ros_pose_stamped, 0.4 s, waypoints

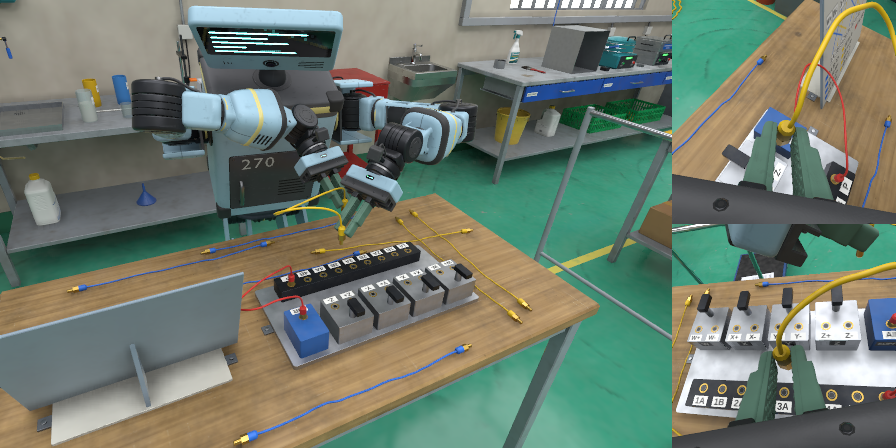R 442 70 236, 72 28 -64, 35 -94 -2, 14. L 580 22 255, 36 -68 -64, -89 -46 -1, 14. Base. Camera 1223 -260 696, -79 32 -52, 35 94 4
right_pose: {position: {x: 0.4420, y: 0.0700, z: 0.2358}, orientation: {x: -0.892, y: -0.154, z: -0.417, w: 0.085}}
right_gripper: {position: 0.0144}
left_pose: {position: {x: 0.5797, y: 0.0224, z: 0.2549}, orientation: {x: 0.774, y: -0.470, z: 0.363, w: 0.217}}
left_gripper: {position: 0.0144}
base: {forward: 0.0000, left: 0.0000, turn_left: 0.000}

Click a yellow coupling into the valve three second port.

right_pose: {position: {x: 0.4466, y: 0.0709, z: 0.2338}, orientation: {x: -0.893, y: -0.154, z: -0.414, w: 0.084}}
right_gripper: {position: 0.0003}
left_pose: {position: {x: 0.5838, y: 0.0236, z: 0.2527}, orientation: {x: 0.775, y: -0.470, z: 0.362, w: 0.219}}
left_gripper: {position: 0.0003}
base: {forward: -0.0054, left: 0.0008, turn_left: -0.010}
